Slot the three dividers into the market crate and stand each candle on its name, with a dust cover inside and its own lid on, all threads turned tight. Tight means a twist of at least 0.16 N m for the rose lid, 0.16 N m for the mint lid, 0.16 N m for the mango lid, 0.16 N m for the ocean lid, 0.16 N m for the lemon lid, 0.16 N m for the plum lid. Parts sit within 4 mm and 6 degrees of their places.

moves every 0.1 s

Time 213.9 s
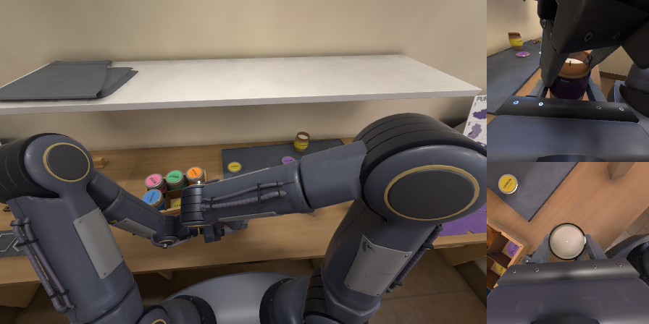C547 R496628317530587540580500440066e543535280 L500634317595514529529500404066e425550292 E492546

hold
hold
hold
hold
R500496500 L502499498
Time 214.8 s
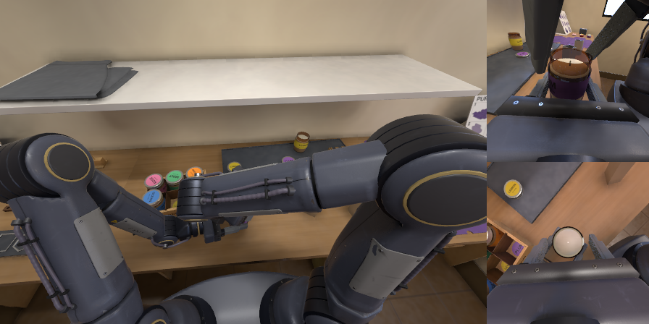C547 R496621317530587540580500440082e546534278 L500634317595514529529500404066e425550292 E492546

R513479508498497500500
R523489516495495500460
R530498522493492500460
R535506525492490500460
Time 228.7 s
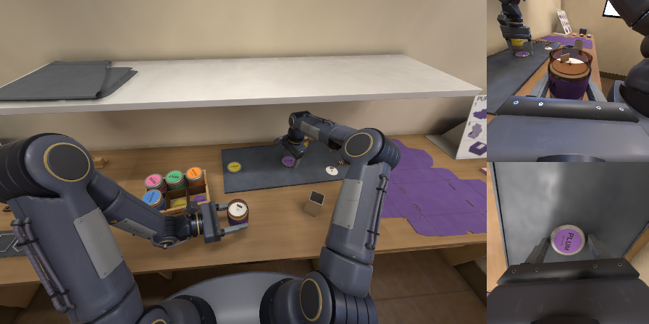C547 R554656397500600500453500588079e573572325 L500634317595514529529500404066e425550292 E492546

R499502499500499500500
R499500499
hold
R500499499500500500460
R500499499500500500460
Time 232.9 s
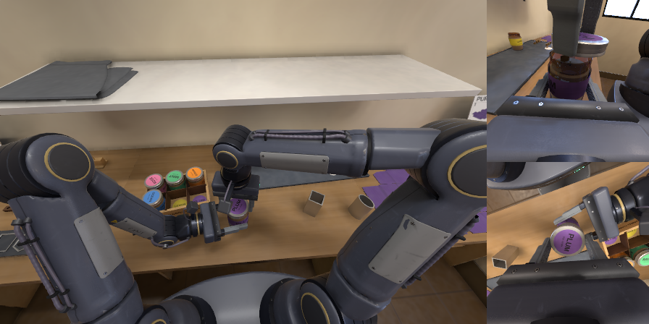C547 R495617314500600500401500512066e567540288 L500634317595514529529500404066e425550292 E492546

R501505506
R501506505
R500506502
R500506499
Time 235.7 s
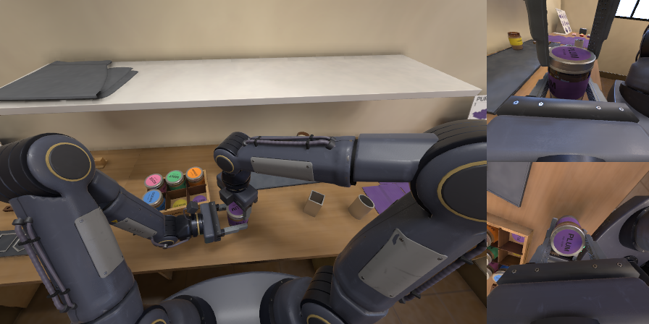C547 R495622316500600500561500421066e558535279 L500634317595514529529500404066e425550292 E492546

R500502499501556500500
R500502499500556500500
R500502499500552500500
R500502500500534500500
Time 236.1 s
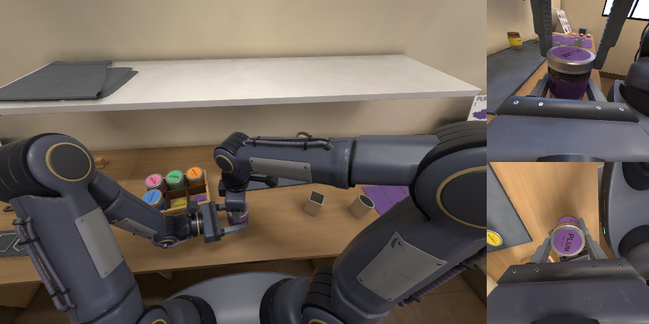C547 R495622316500600500488500401066e557535277 L500634317595514528529500404066e425550292 E492546

hold
hold
R501501499
R501501499500502500516
hold
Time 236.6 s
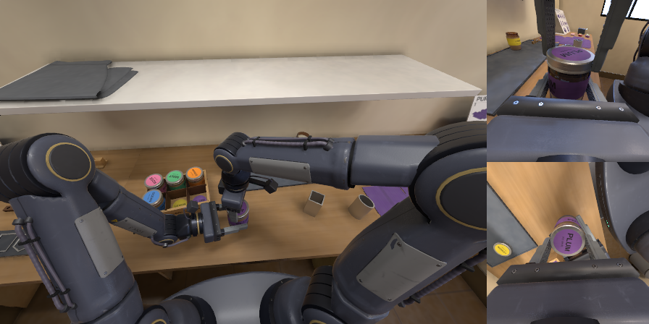C547 R495623316500600500478500402066e556534277 L500634317595514527528500404066e425550292 E492546

hold
hold
hold
hold
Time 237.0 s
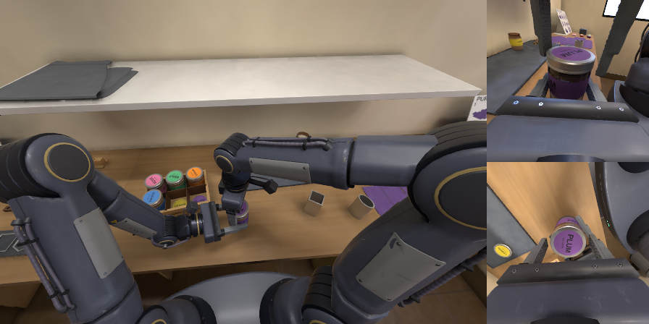C547 R495623316500600500477500403082e556534277 L500634317595514529529500404066e425550292 E492546

R500499499500499500500
R500499499500492499500
R500499499500483497500
R501499499500470494500
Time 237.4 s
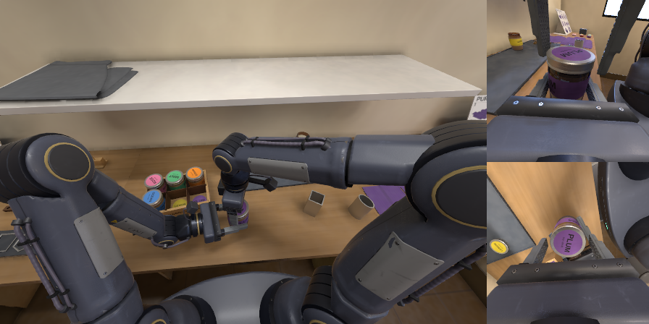C547 R495623316502600500488500401082e556535278 L500634317595514529529500404066e425550292 E492546

R501499499501460493500
R501498499502456492500
R500498499503456492500
R500498500504456493500
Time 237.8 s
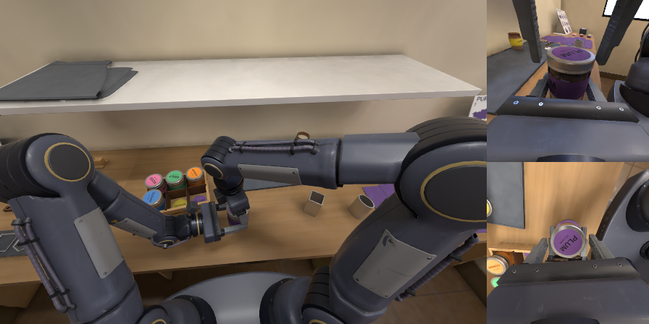C547 R495622316512599507547500412082e553535279 L500634317595514529529500404066e425550292 E492546

R501499500505455494500
R501499500506455495500
R500500499507455496500
R500500500507456497500
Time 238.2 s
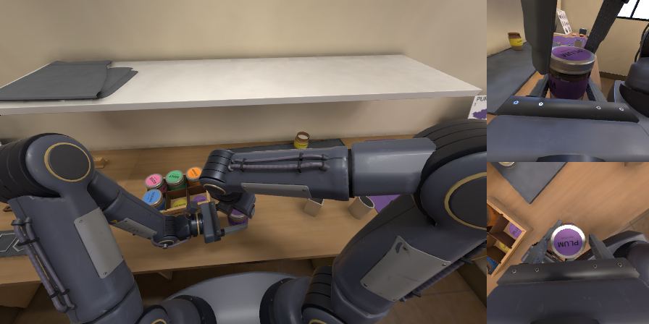C547 R495622316510597523591501460082e557535277 L500634317595514529529500404066e425550292 E492546

R500500500508456498500
R500500499507465499500
R500500499505476500460
R500500499502487500460
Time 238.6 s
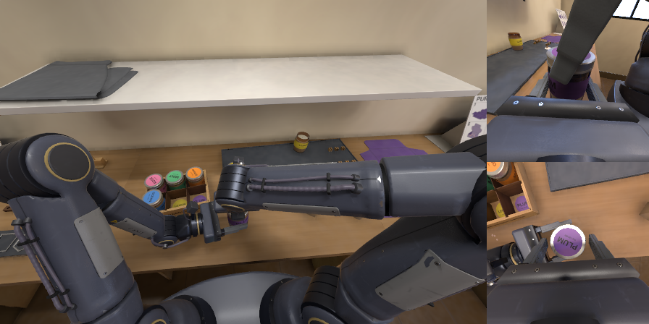C547 R495623316496594534599500510082e564535272 L500634317595514529529500404066e425550292 E492546

R500500499500496500460
hold
R500499499500501500460
R500499499500500500490
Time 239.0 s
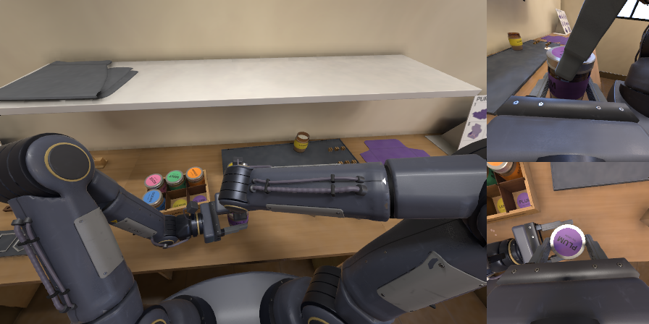C547 R495623316495594534599500514067e565535272 L500634317595514529529500404066e425550292 E492546

R500499499500500500490 L500499499500500500522
R500499499500500500490
hold
hold
hold
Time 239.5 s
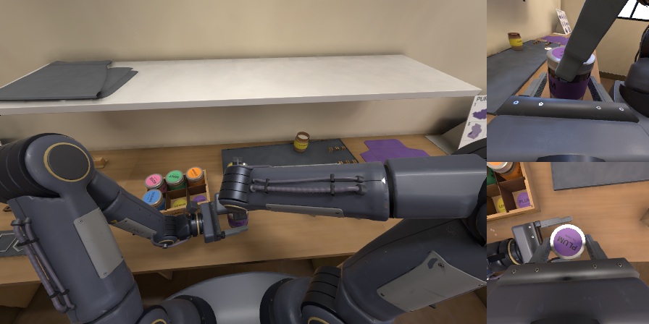C547 R495623316495594534599500514067e565535272 L500634317595514529529500404088e425550292 E492546

hold
R501497499 L500500499500500500522
R504486500500497500500
R506472501500494500500
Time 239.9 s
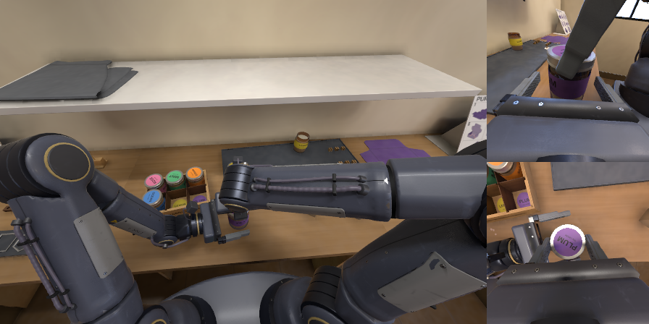C547 R496621316495594533599500516067e566535271 L500634317595514529529500404110e425550292 E492546

R502460501500490500500
R494455501499486500500
R484457509499484500500
R475464518500484500500
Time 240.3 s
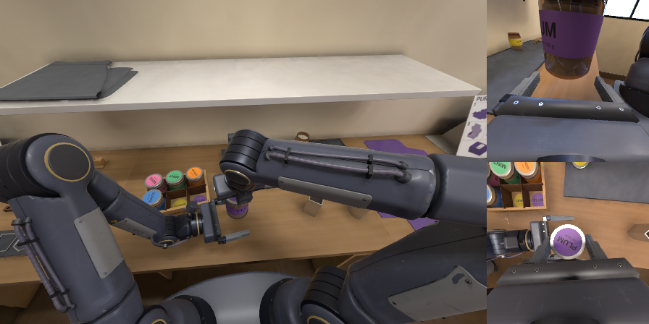C547 R494604319489595531594500534067e570536268 L500634317595514529529500404110e425550292 E492546

R465476527500484500500
R458487532500484500500 L500499499
R455499533501484500500
R454506531501484501500
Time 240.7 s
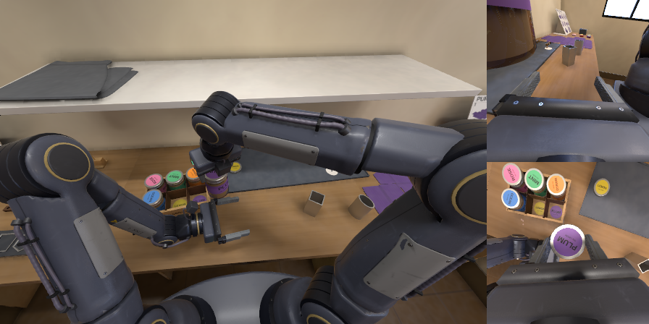C547 R477598331483595527583500555067e557535281 L500634317595514529529500404110e425550292 E492546

R454516527501484501500e466511538
R457523523502485501500
R464525518502488501500
R472524513501491501500
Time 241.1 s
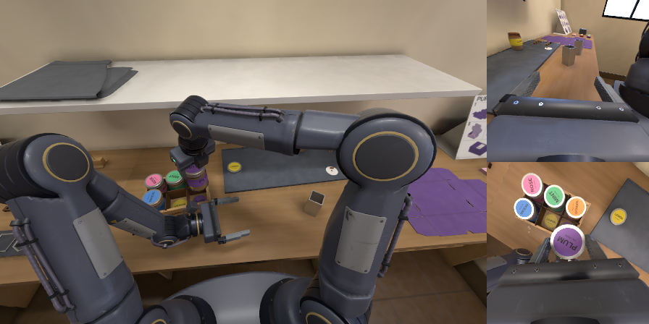C547 R459607342477594523570500572067e543540295 L500634317595514529529500404110e425550292 E492546

R485516506
R496508500501499501500
R501502498
hold
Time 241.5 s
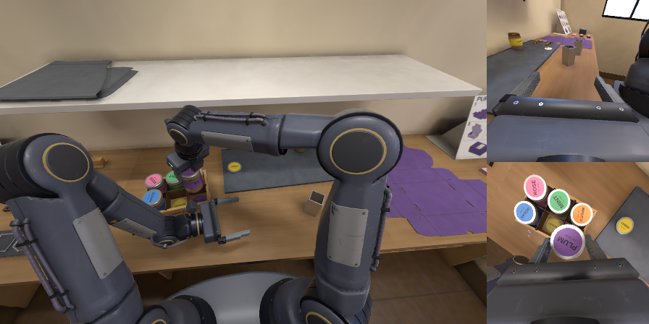C547 R455612343475594523567500574067e540542298 L500634317595514529529500404110e425550292 E492546

hold
hold
hold
R499504499
R499512499
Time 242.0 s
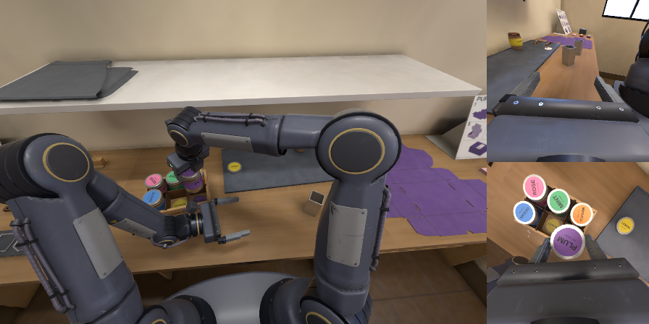C547 R454614344475594523567500574067e540542298 L500634317595514529529500404110e425550292 E492546

R499524499
R501533499
R501538499
R501538499
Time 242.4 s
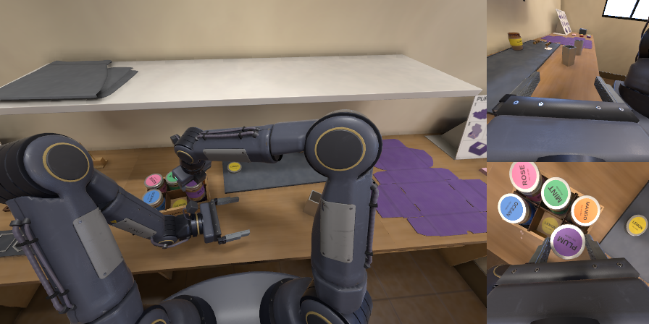C547 R454628344475594523567500574067e537544301 L500634317595514529529500404110e425550292 E492546

R501531499
R501523499
R501514499
R501507499
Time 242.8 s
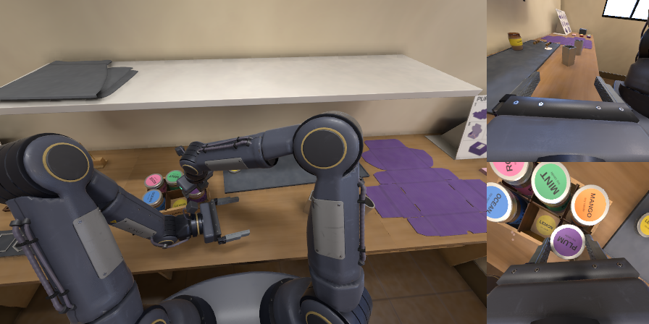C547 R454638344475594523567500574067e534546303 L500634317595514529529500404110e425550292 E492546

hold
hold
hold
R500500499500500500512
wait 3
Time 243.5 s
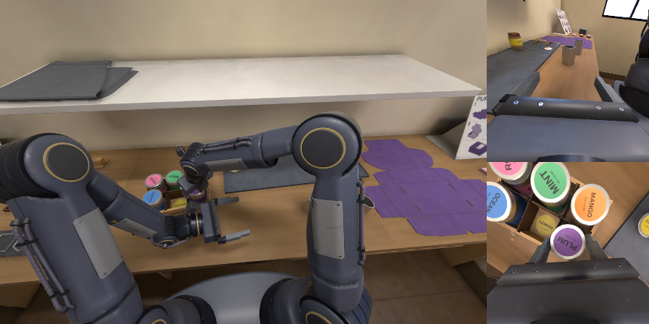C547 R454638344475594523567500574075e533546304 L500634317595514529529500404110e425550292 E492546

hold
hold
R501497499
R501494499
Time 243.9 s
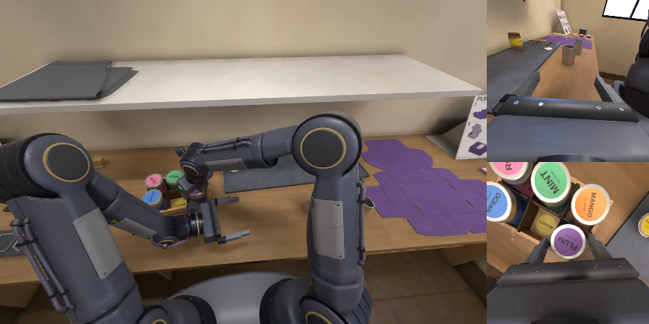C547 R454638344475594523567500574079e533546304 L500634317595514529529500404110e425550292 E492546

R501489499
R501484499
R506483503499500500500
R516485510498500500500
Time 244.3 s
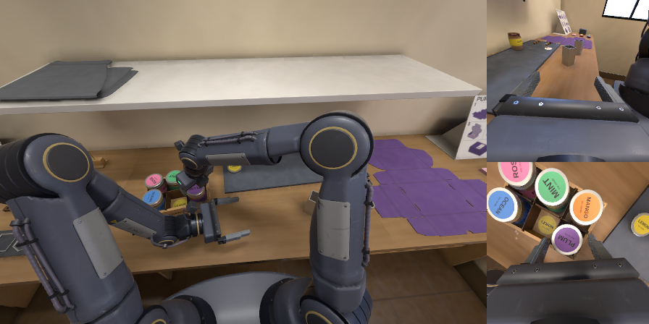C547 R456632345475594522567500574079e536545303 L500634317595514529529500404110e425550292 E492546

R528490518
R537493523498501501500
R543496527
R546498529499501501500
